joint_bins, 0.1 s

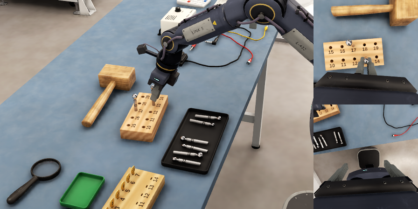R joints -32 29 20 83 -22 86 56, 375 38 291, 0 0 -100, 0 -100 0, 110. L joints 3 44 0 80 -30 38 16, 632 254 73, 34 1 -94, 2 -100 0, 9. Torso joints 526. Camera 60 1336 872, 38 -73 -56, -90 -44 -5

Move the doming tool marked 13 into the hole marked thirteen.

128 128 128 128 128 128 128 255 129 129 127 128 128 126 128 0 128
